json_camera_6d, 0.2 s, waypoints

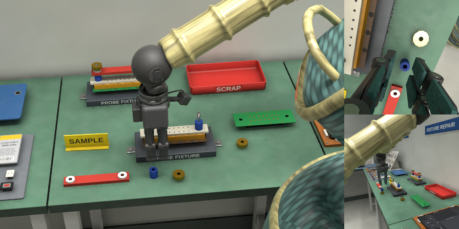R -36 79 1346, 3 79 61, 9 61 -79, 28. Camera 963, -3 -79 -61
{"arm": {"position": [-0.036, 0.079, 1.346], "rotation": [0.996, -0.075, 0.054, 0.088, 0.606, -0.790], "gripper": 0.028}}

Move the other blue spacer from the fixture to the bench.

{"arm": {"position": [-0.013, 0.030, 1.336], "rotation": [0.996, -0.077, 0.053, 0.089, 0.606, -0.790], "gripper": 0.028}}
